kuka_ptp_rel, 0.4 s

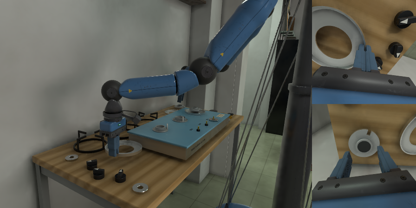R joints 33 32 54 5 -79 -37, 561 -505 67, 14 1 -99, -6 100 0, 62. L joints 28 30 53 0 -83 -30, 547 461 50, 0 1 -100, 3 100 1, 4. Torso joints 775. Base. Camera 142 1095 394, 35 -91 -22, -93 -36 2

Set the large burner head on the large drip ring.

R: PTP_REL {A1 0.04, A2 -0.09, A3 0.18, A4 0.03, A5 -0.07, A6 -0.04}
L: PTP_REL {A1 0.00, A2 -0.61, A3 2.40, A4 0.01, A5 -1.77, A6 0.00}
L: GRIP(0.0)
